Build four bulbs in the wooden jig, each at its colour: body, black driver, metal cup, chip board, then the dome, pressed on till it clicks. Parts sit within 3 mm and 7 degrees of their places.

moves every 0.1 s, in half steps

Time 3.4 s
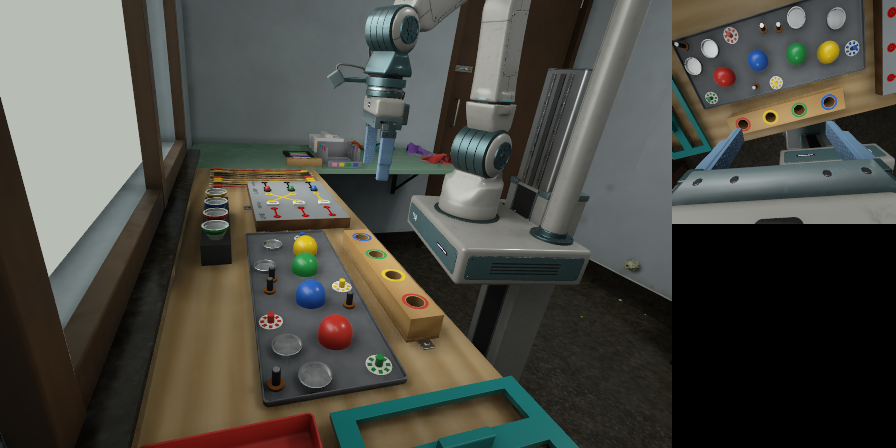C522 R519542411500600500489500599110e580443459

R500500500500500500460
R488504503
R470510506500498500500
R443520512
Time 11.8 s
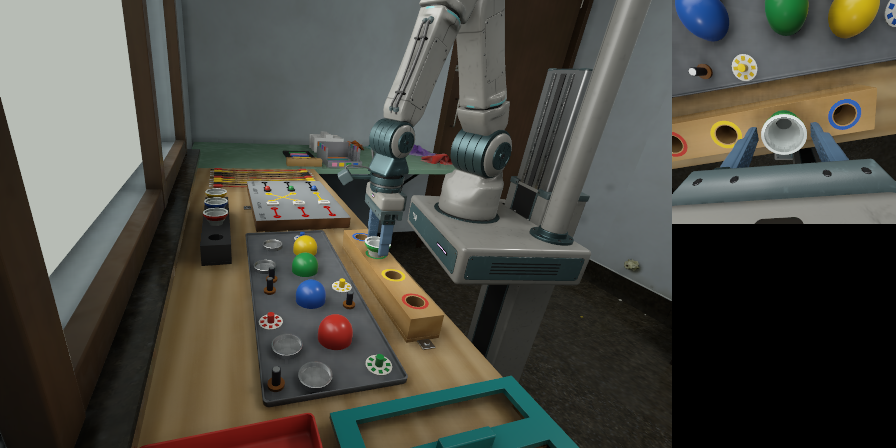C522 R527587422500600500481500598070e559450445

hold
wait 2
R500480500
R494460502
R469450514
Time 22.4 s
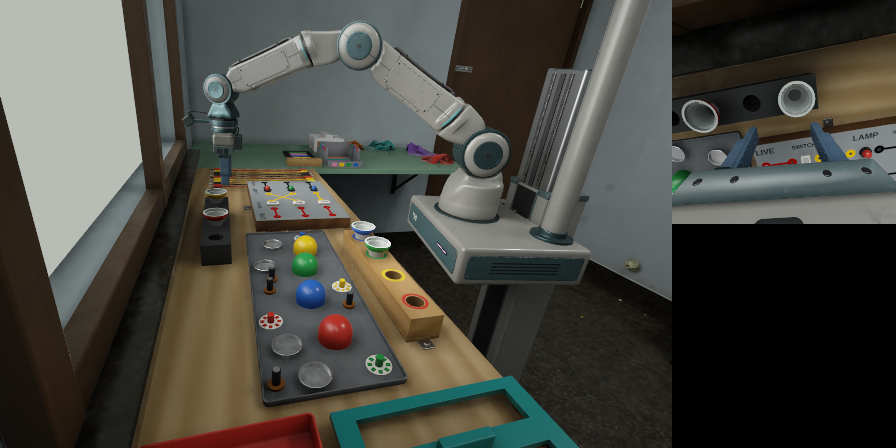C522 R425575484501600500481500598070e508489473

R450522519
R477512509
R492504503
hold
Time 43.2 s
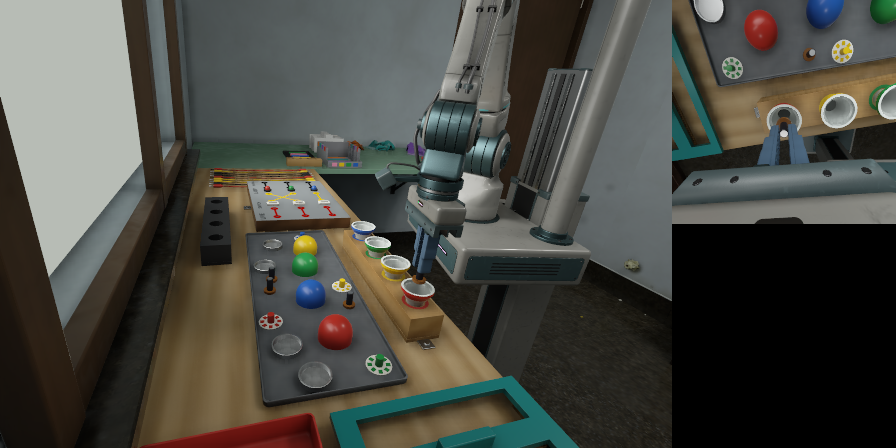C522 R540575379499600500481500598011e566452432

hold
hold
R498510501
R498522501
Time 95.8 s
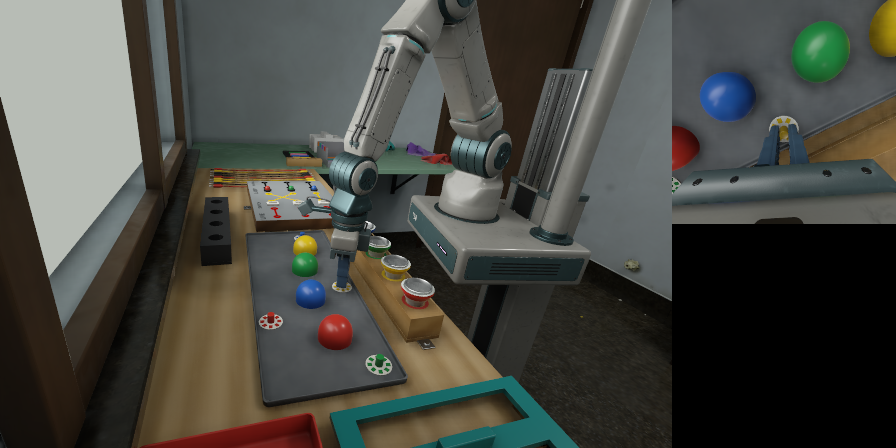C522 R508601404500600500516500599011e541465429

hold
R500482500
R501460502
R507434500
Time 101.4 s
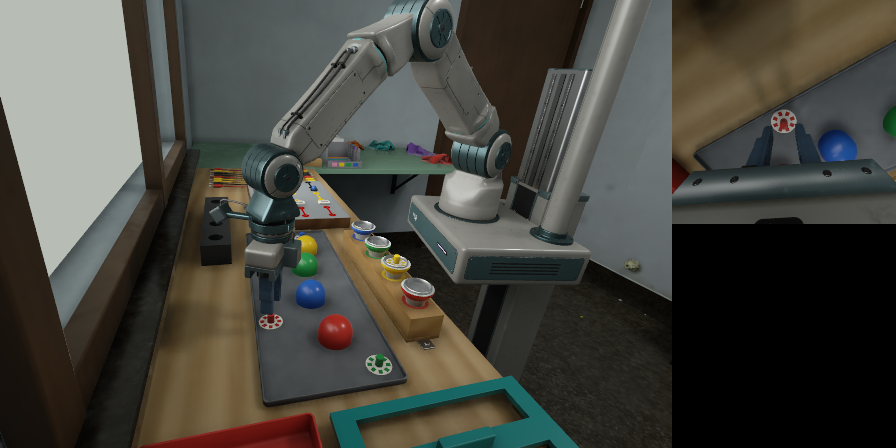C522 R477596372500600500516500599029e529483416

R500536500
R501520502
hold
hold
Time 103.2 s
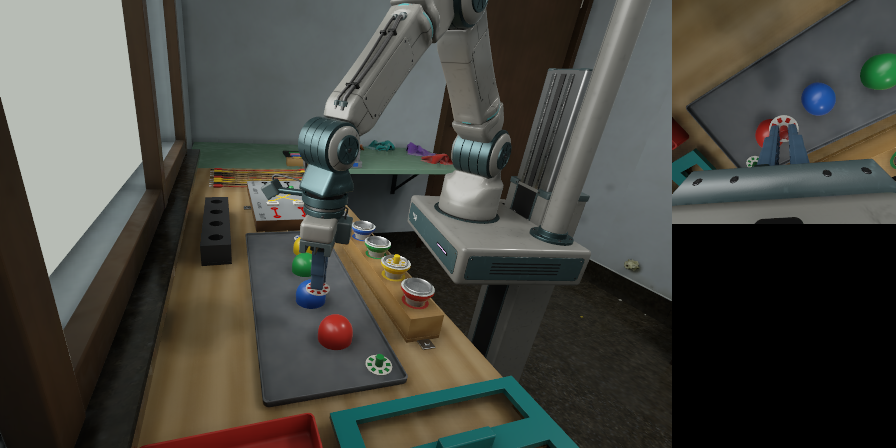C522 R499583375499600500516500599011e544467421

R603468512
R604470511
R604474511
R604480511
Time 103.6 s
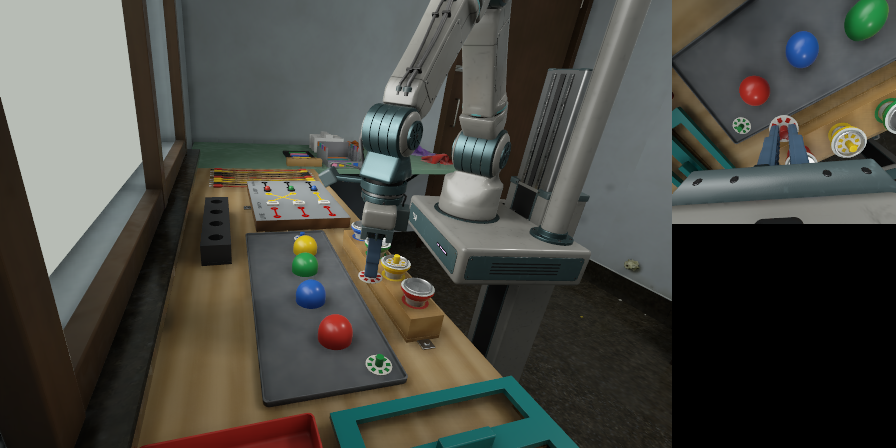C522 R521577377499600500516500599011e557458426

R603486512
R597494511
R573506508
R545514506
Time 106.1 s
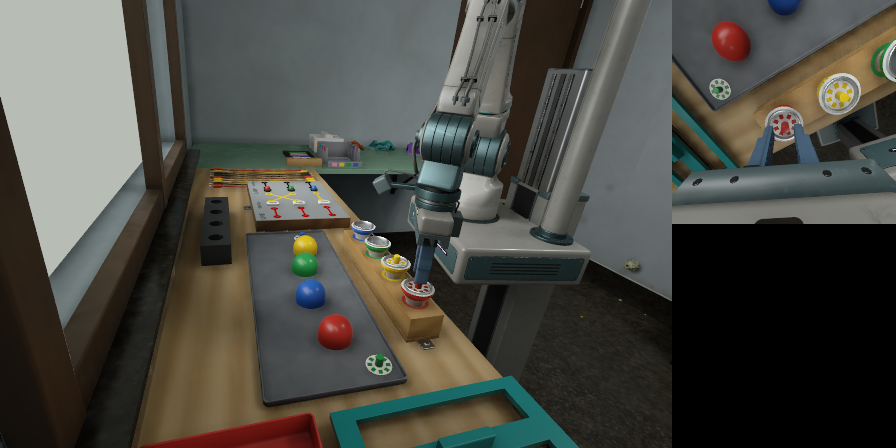C522 R539578379500600500516500599026e567453428

R471468457
R460494438
R454518429500500500503
R452536426
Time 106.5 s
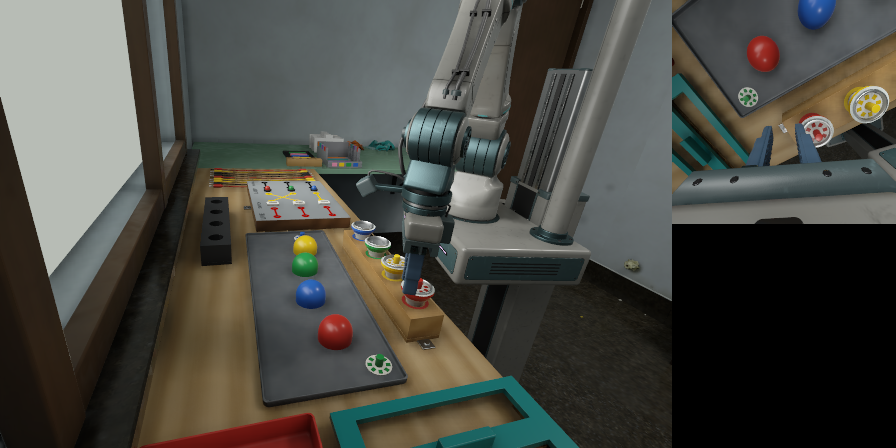C522 R531578365500600500516500599029e563457422

R453544428
R461550435
R466552446
R477544463
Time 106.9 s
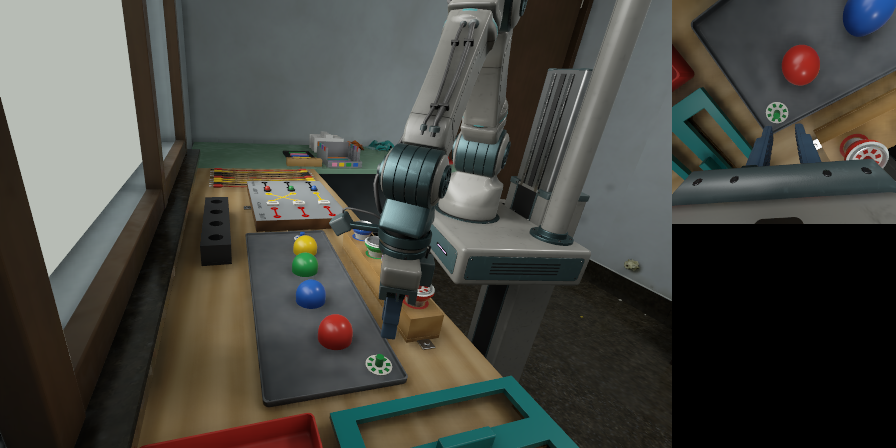C522 R523588353500600501516499599029e555469410

R486534480
R494518492
hold
hold
hold
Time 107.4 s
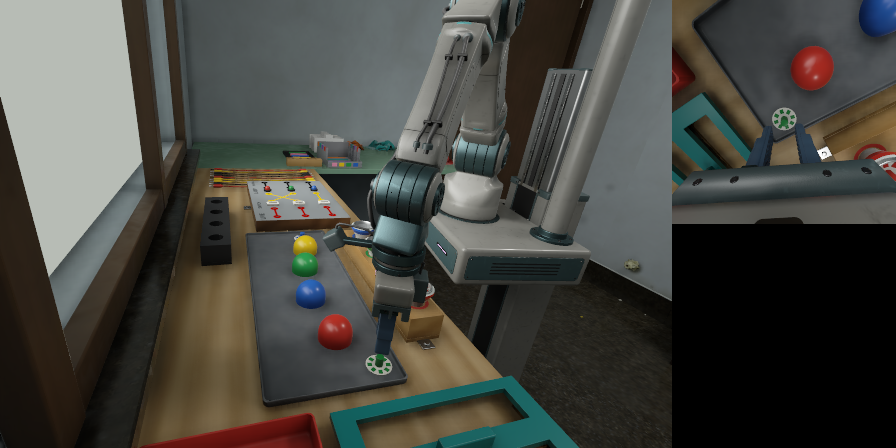C522 R522592351500600500516500599029e553473406

hold
R501522502
R501542502
R500548500
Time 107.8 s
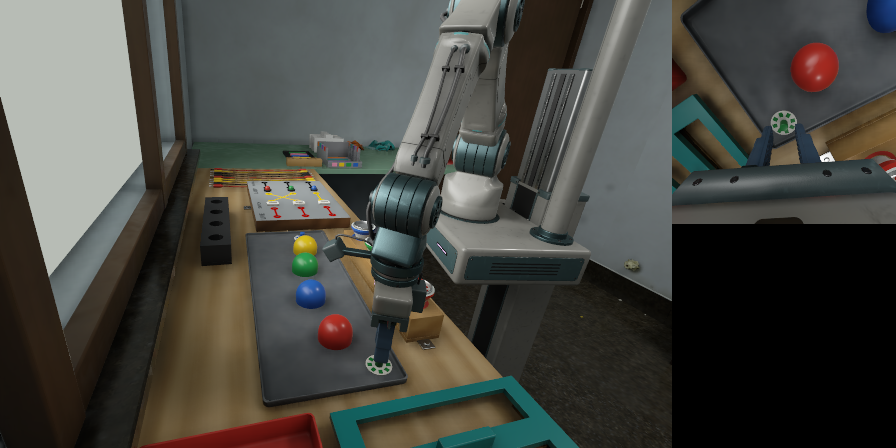C522 R522597351500600500516500599029e553475405

R500536500
R501520502
hold
hold
R500498500500500500479
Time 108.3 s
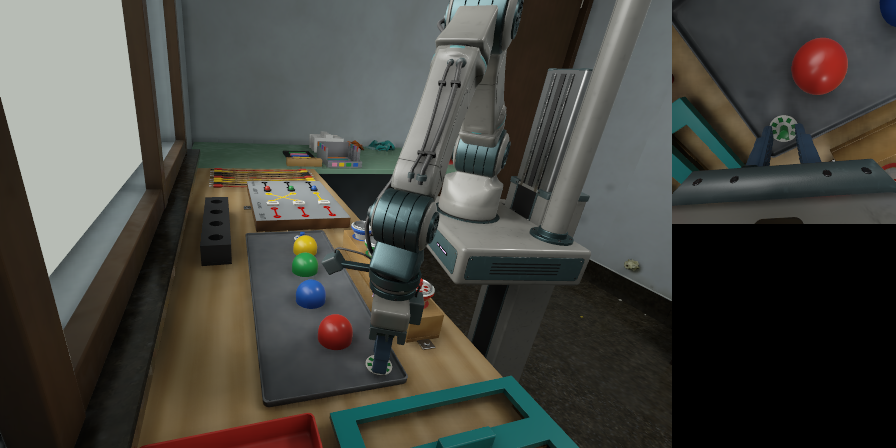C522 R522601351500600500516500599029e551478402

hold
hold
R500500500
hold
hold
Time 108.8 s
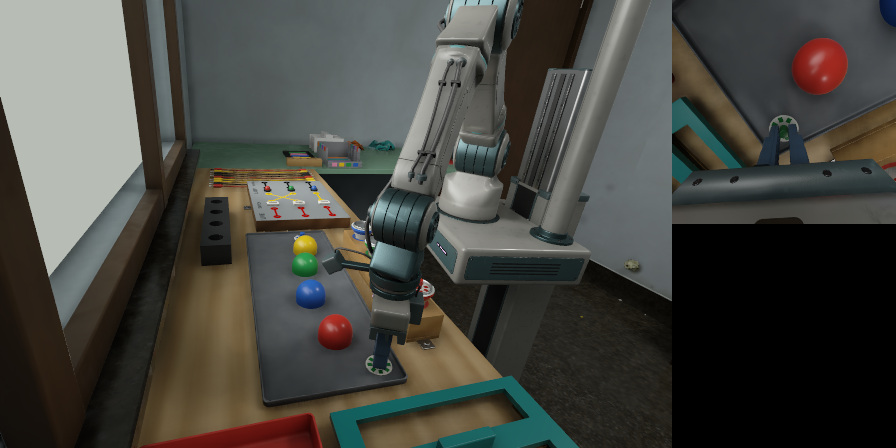C522 R522601351500600500516500599011e551478402

R500482500
R501464504
R501444523
R504436545e509448552
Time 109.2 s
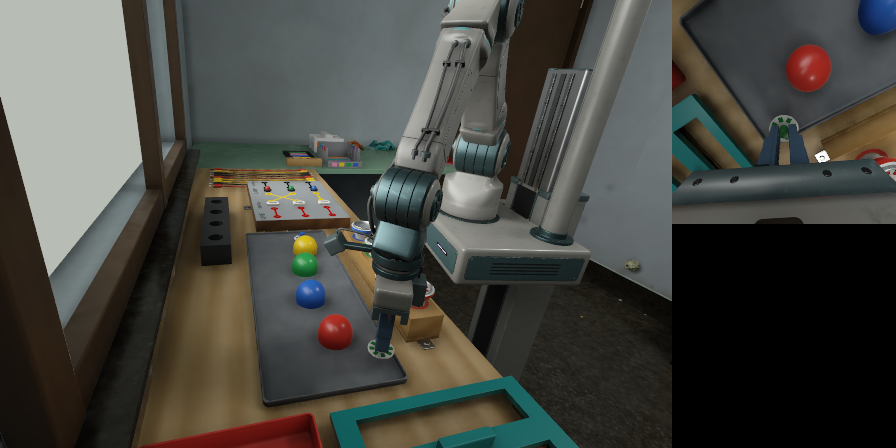C522 R522593354500600500516500599011e553473406

R505434567
R505442586
R506452595
R507458599
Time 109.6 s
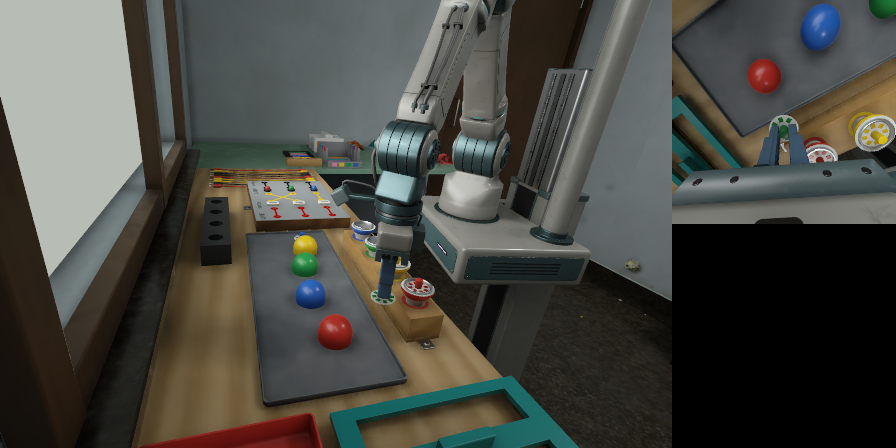C522 R523581372500600500516500599011e557461421

R507462602
R507466602
R508470604
R506476605
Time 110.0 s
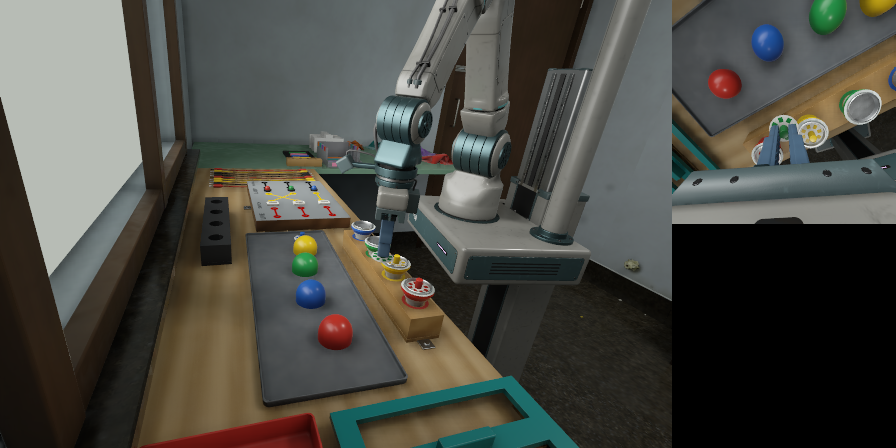C522 R525574393500600500516500599011e563451436

R507480606
R507488606
R509500603
R507514592
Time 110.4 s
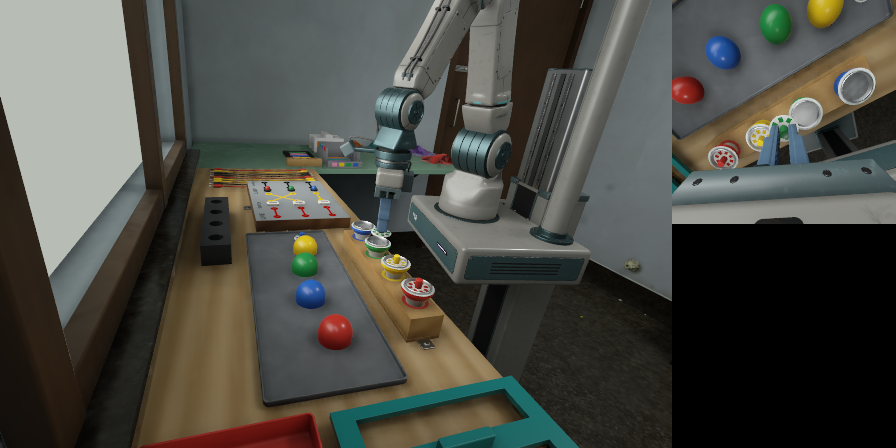C522 R526573415500600500516500599011e569446449

R503526565
R502530535
R502522513
hold
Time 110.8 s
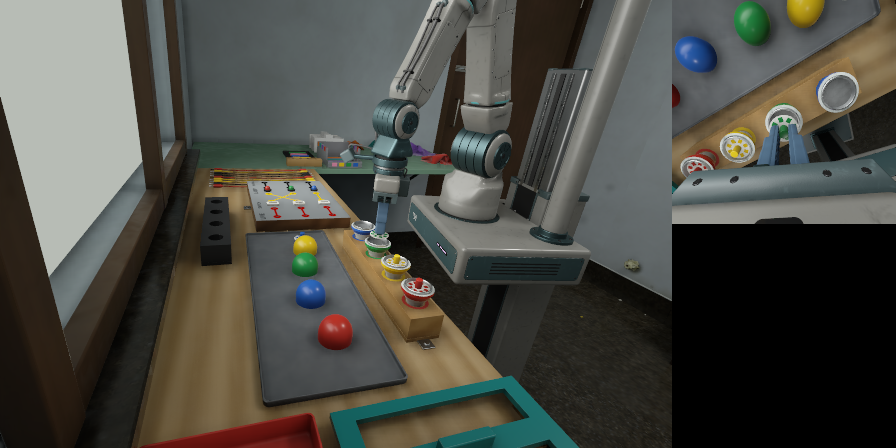C522 R527578422500600500516500599011e568446450

hold
hold
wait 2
R497508499
R497518499
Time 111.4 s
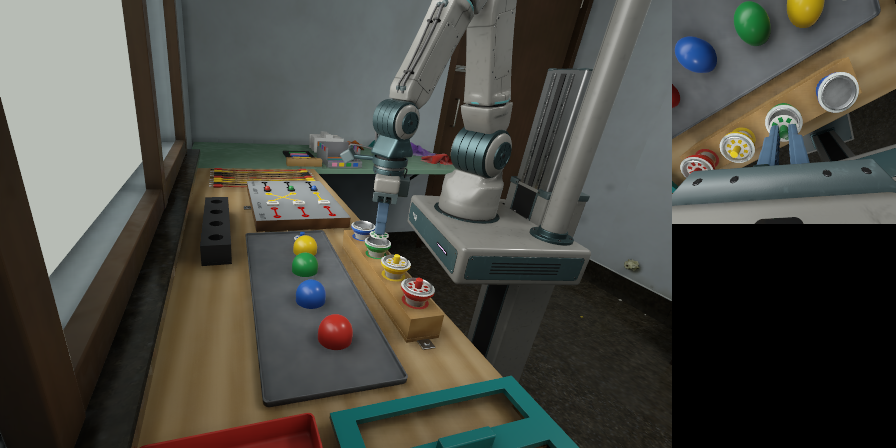C522 R527579422500600500516500599011e567447450

R500524500499500498500
R501524502
R500514500
hold
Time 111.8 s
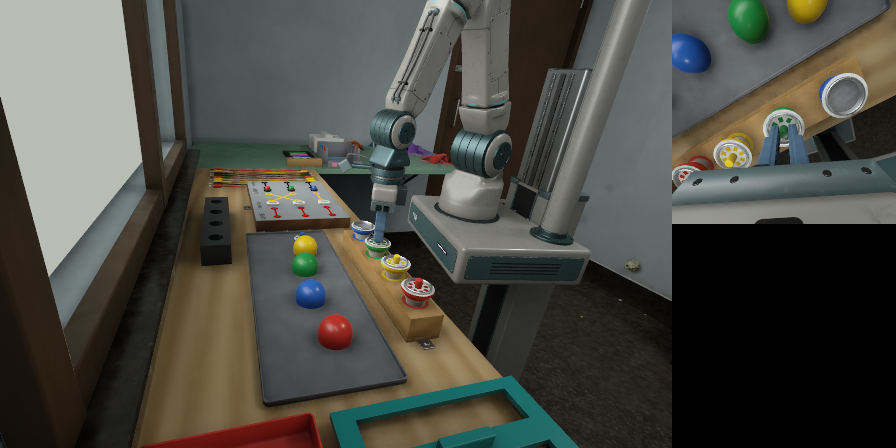C522 R527583422500600500516500599011e563448447

hold
hold
R500500500500500500515
hold
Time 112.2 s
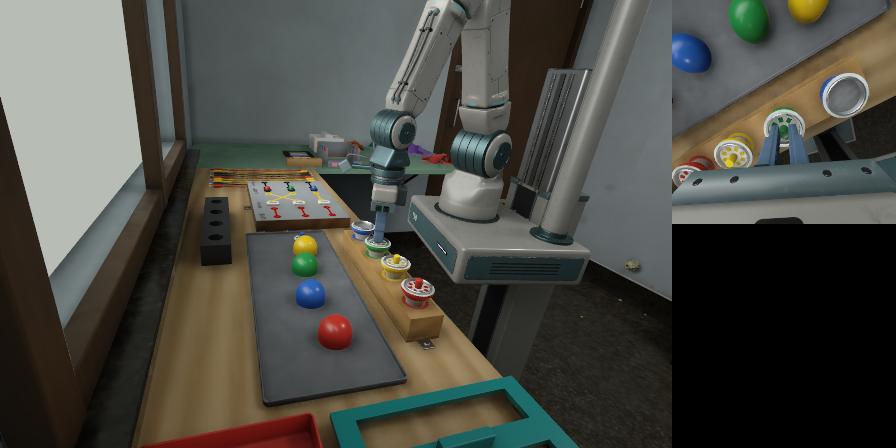C522 R527583422500600500516500599019e563448447

hold
hold
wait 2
R500480500
R495462503
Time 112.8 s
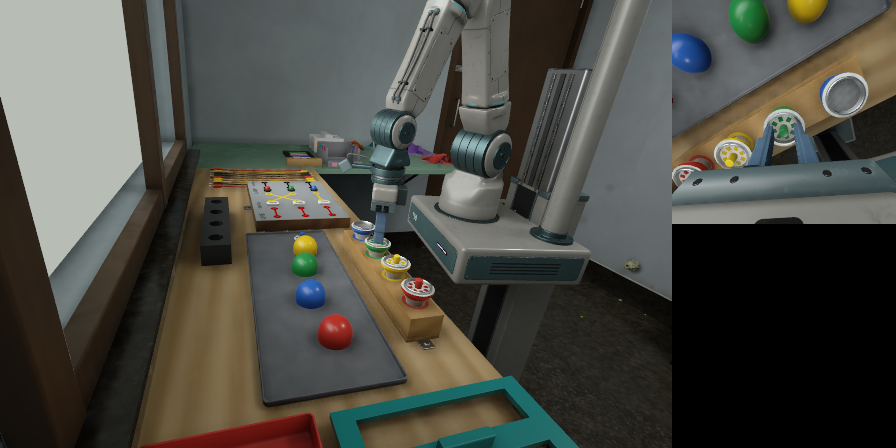C522 R527582422500600500516500599026e564448448

R472458524
R447468546
R426488562
R416506569500500500503
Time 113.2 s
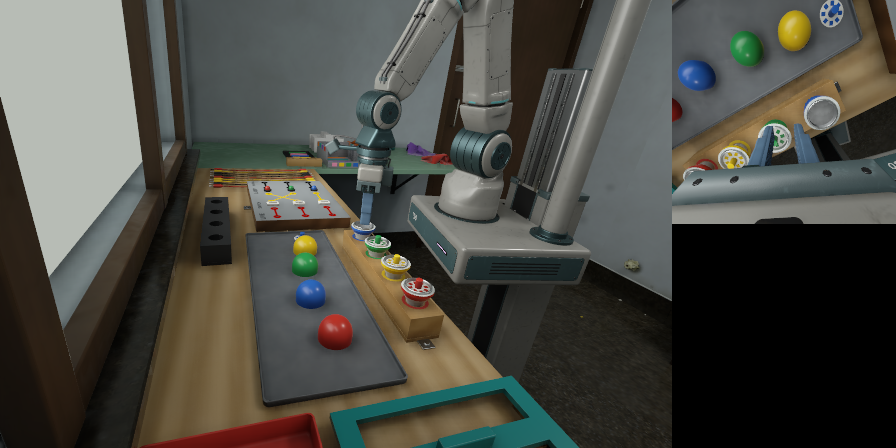C522 R517575430500600500516500599026e565447453

R413520571
R413526571
R416530572
R416536569
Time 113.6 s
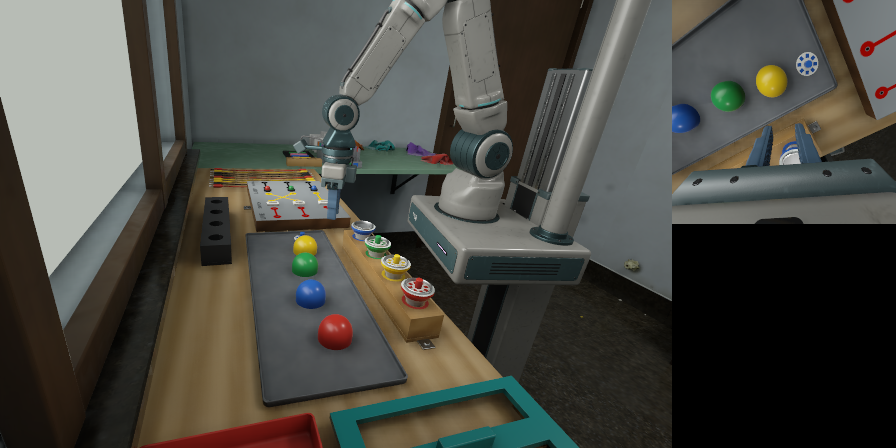C522 R499580445501600500516500599029e551451455

R419542565
R427546560
R448544545
R469536526
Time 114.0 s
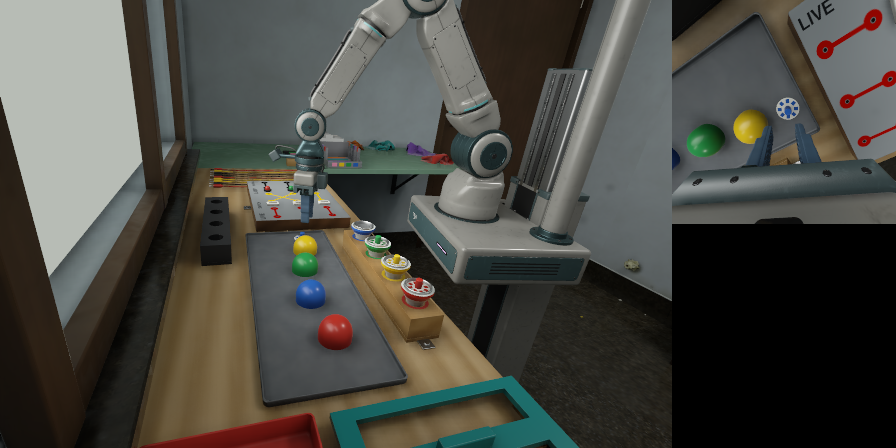C522 R484589457501600500516500599029e536460459

R488520511
R497508502
hold
hold
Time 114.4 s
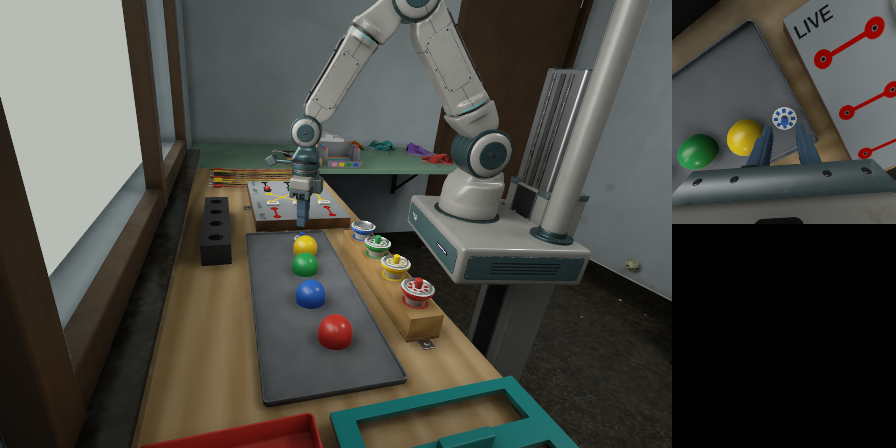C522 R483592459500600500516500599029e533461459

R500522500
R499542503
R499546503
R500534500
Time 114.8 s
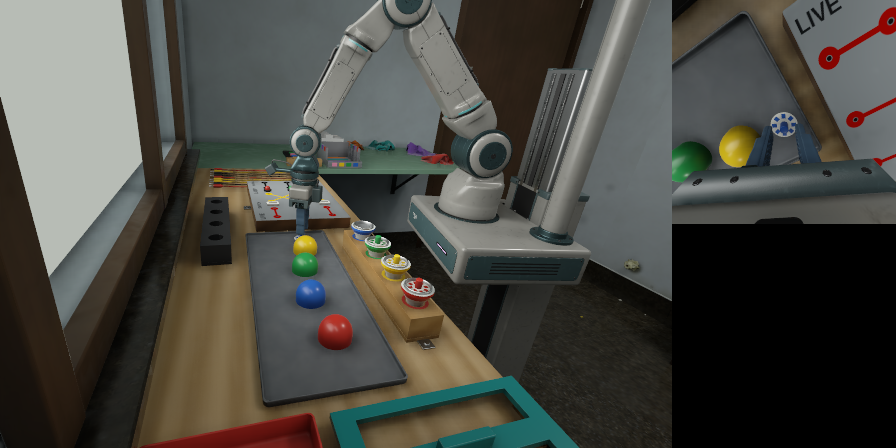C522 R482599459500600500516500599029e528465459

R500518500
R500508500
hold
R500500500500500500479
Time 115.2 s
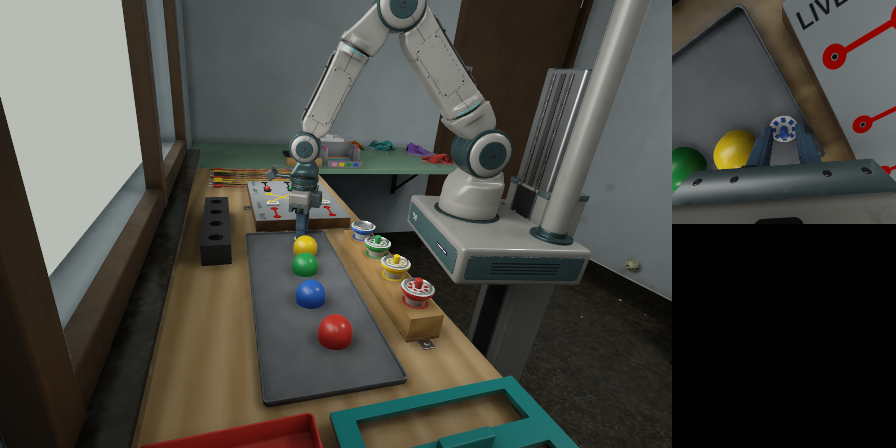C522 R482601459500600500516500599029e527467459

hold
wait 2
R500498500500500500497
R500498500500500500497
R500500500500500500497
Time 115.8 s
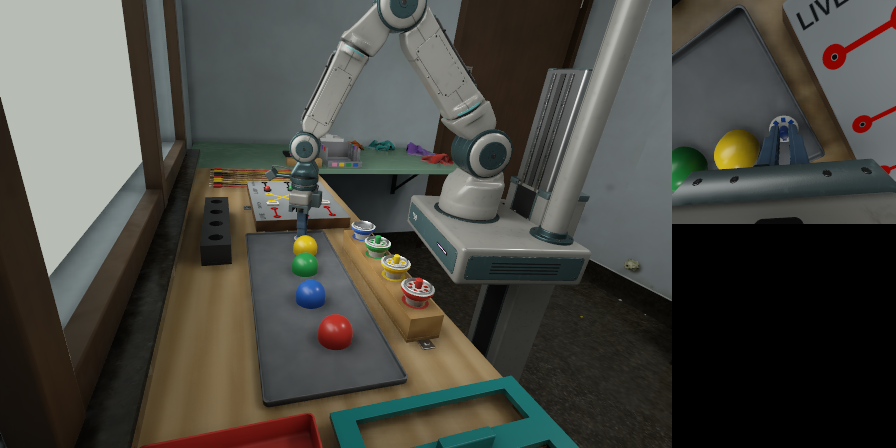C522 R482601459500600500516500599011e527467459

R500500500500500500497
R500500500500500500497
R500500500500500500504
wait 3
R500482500
R504462499
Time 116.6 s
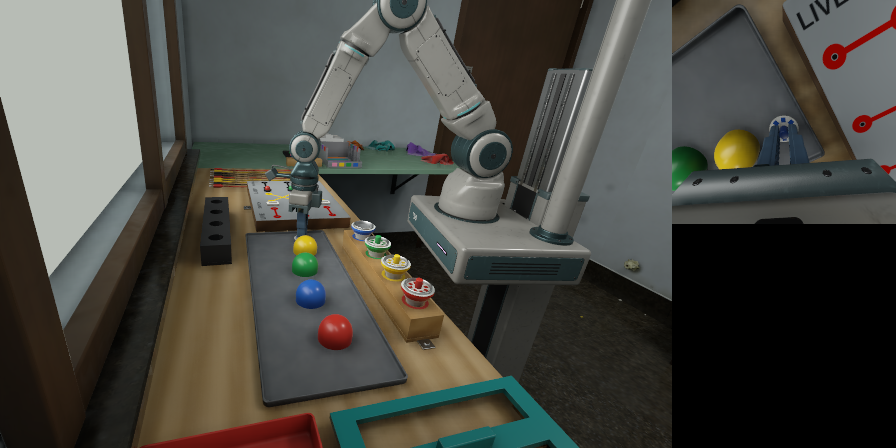C522 R482600459500600500516500599011e527466459

R523444491
R545436481
R569432473
R582436468
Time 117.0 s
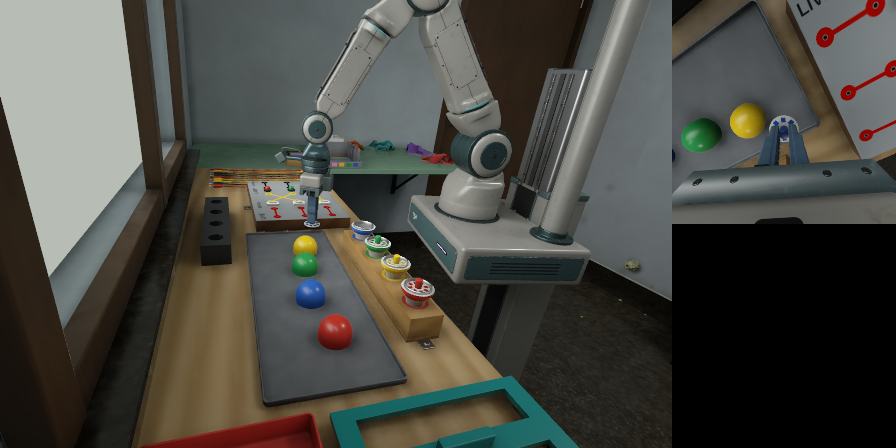C522 R491587456500600500516500599011e541456458

R590444465
R592450461
R592460461
R590474465
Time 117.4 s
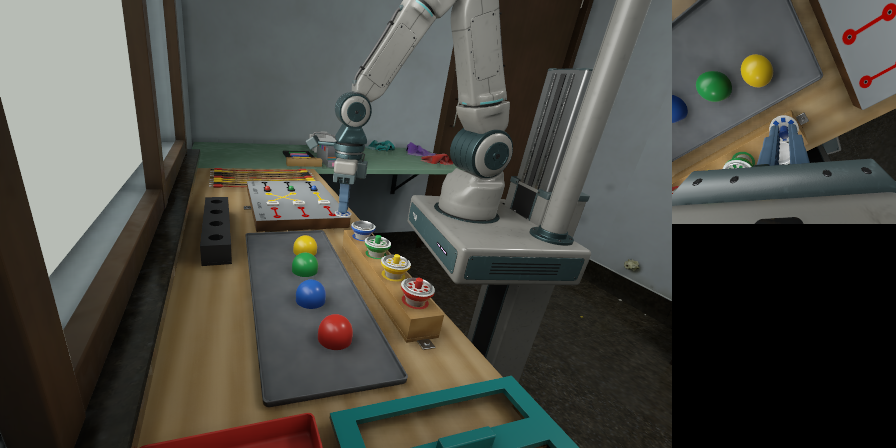C522 R510577448500600500516500599011e561447458

R570498474
R542516484
R516516492
hold
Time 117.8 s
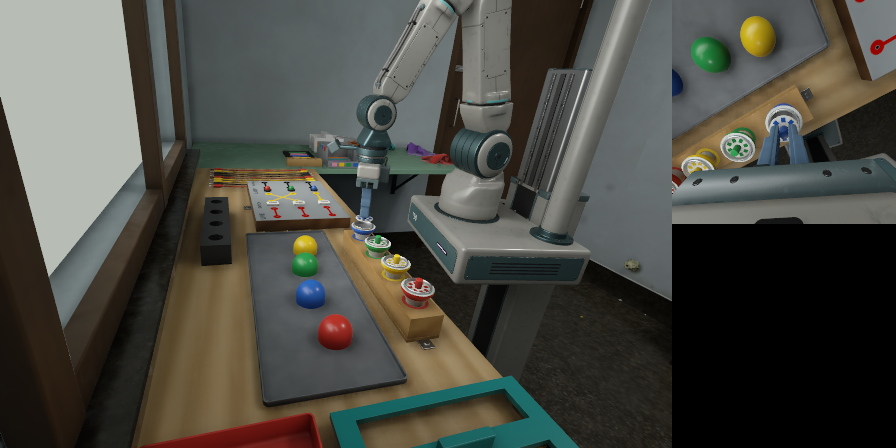C522 R520578444500600500516500599011e566446457

hold
hold
R498510501
R500520500
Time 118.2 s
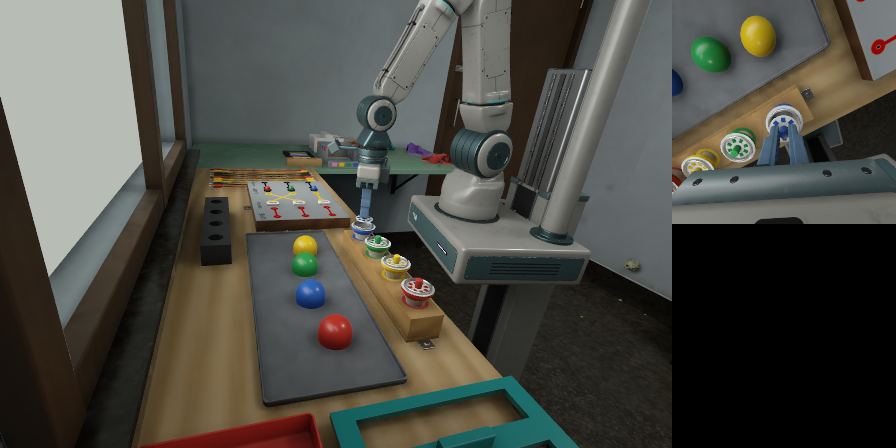C522 R520578444500600500516500599011e566446457

R500524500
R500522500
R501516502
R500506500
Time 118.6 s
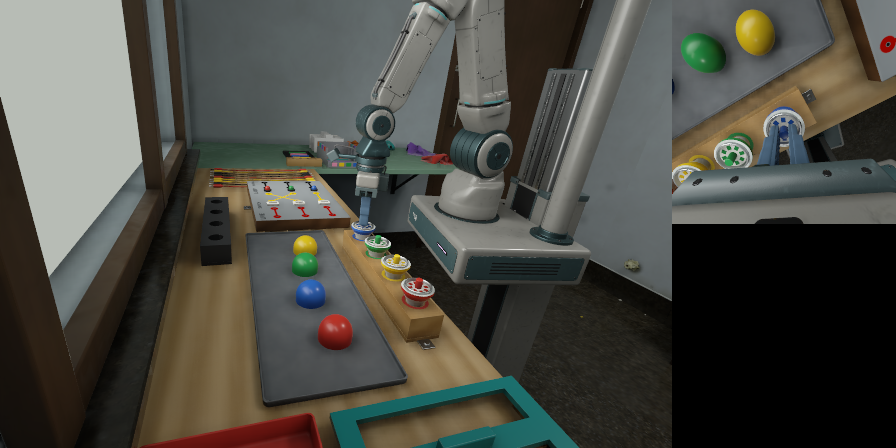C522 R520583444500600500516500599011e561447455

hold
hold
R500500500500500500515
hold
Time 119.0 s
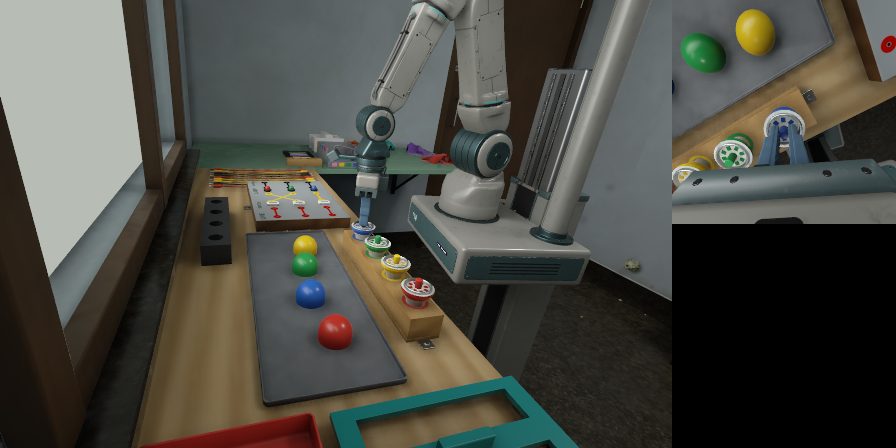C522 R520583444500600500516500599013e561447455

hold
hold
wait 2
R500480500
R495462496
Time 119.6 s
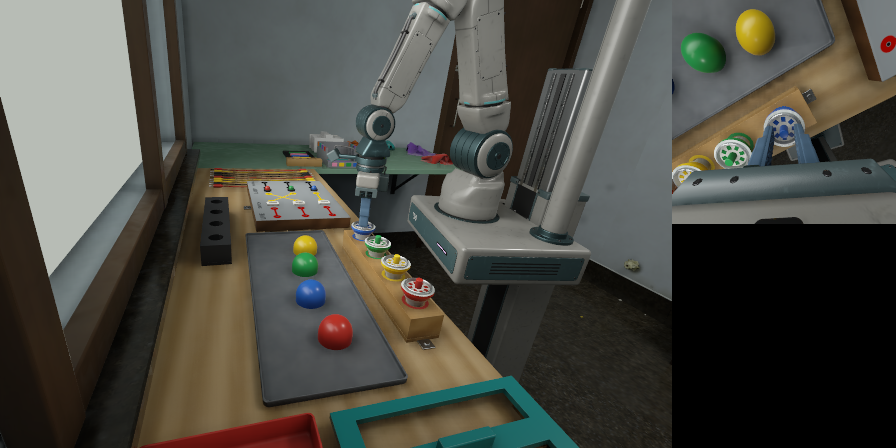C522 R520582444500600500516500599026e562447456

R474460479
R447472461
R427492446
R420506439500500500540
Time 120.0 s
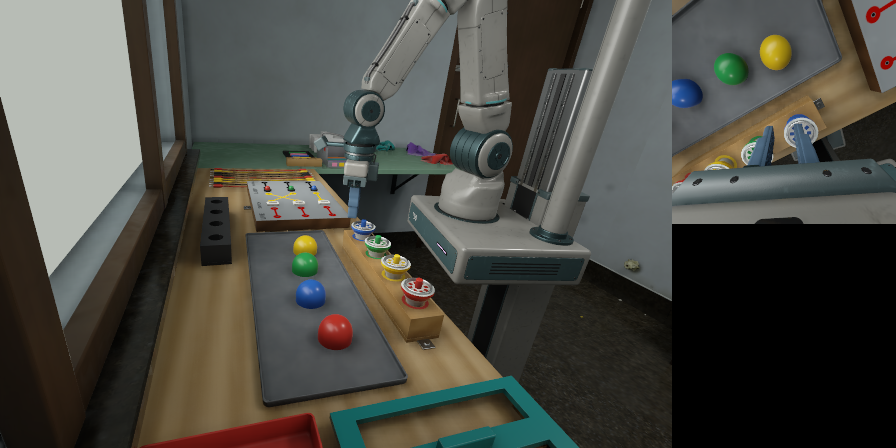C522 R511576437500600500516500599026e561448454

R417520435500500500540
R420530436500500500537
R426540441
R435548450
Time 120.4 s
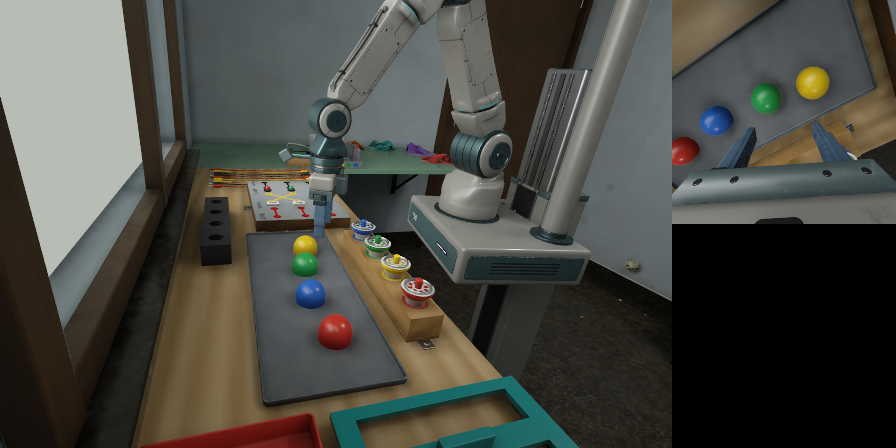C522 R494581424501600500516500599074e546456445

R455546465
R476538482499500503500
R493522493
hold
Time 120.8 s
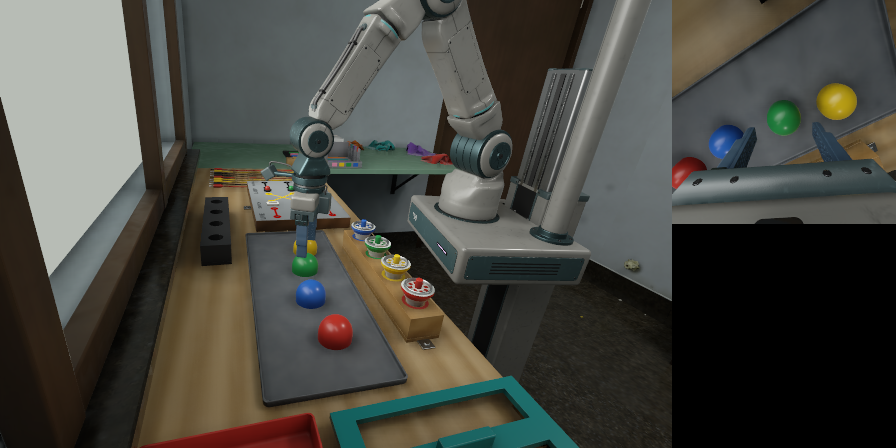C522 R488589419500600500516500599074e538462440

hold
hold
hold
R499512503
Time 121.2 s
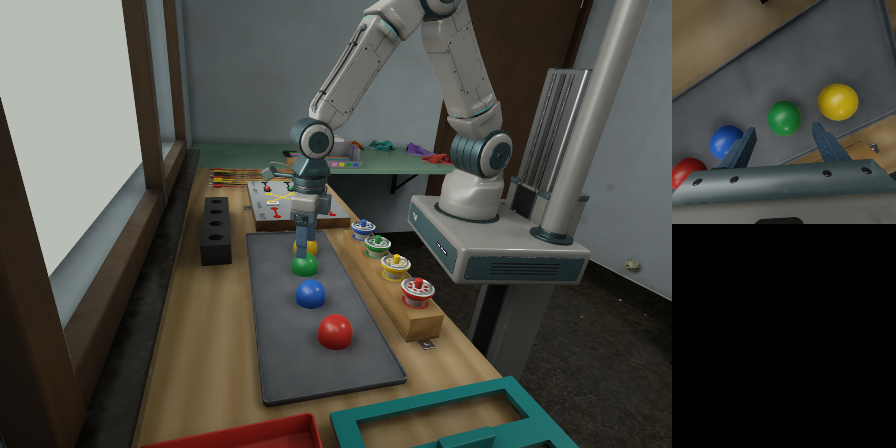C522 R488590418500600500516500599074e538462440

R499524503
R499536503
R498540501
R500544500
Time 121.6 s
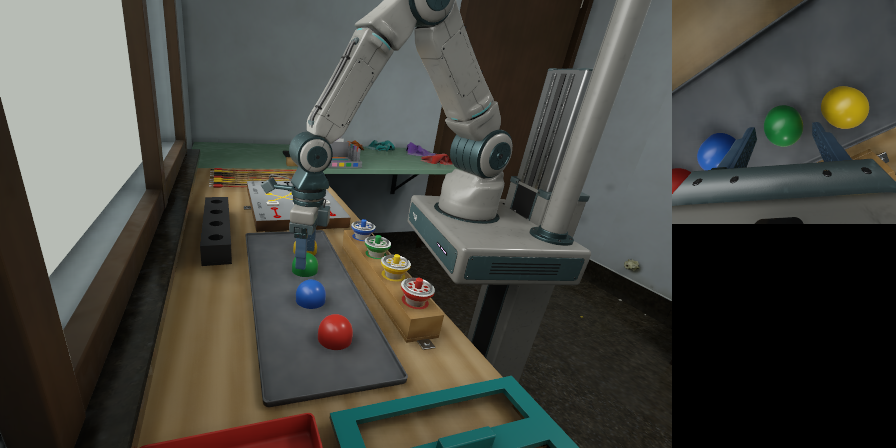C522 R487597419500600500516500599074e534465438

R500540500
R500524500
hold
R500500500
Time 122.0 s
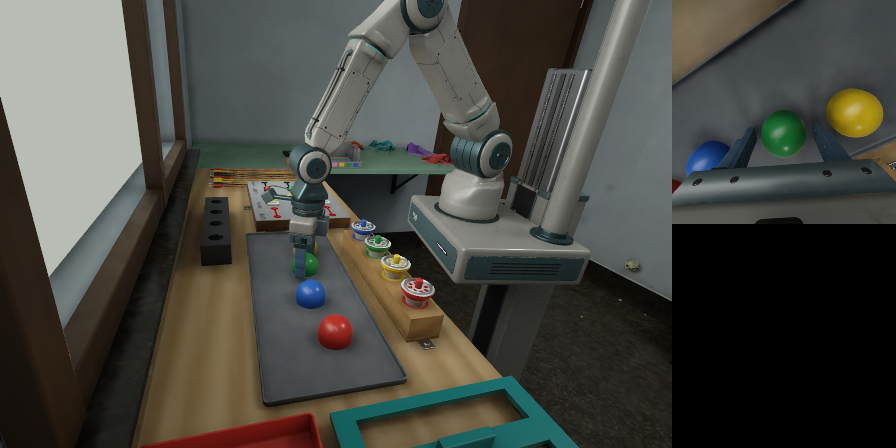C522 R487602419500600500516500599074e531469437

R500500500500500500479
hold
hold
hold
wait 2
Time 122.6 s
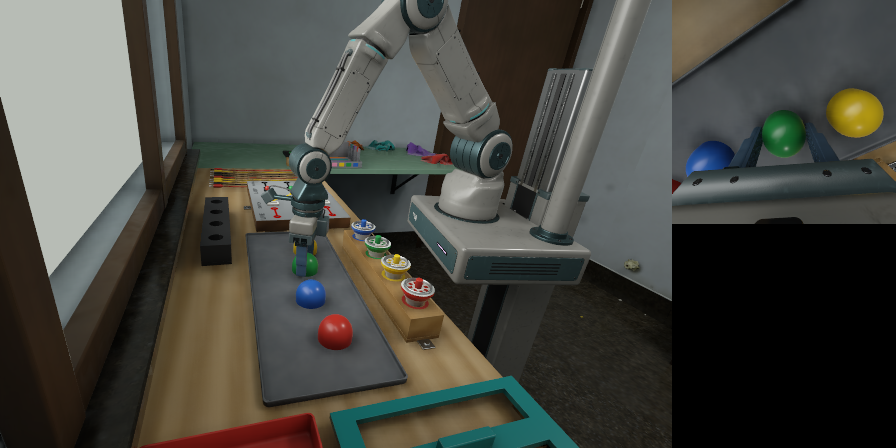C522 R487602419500600500516500599056e531469437

R500482500
R503462501
R513436501
R526418502
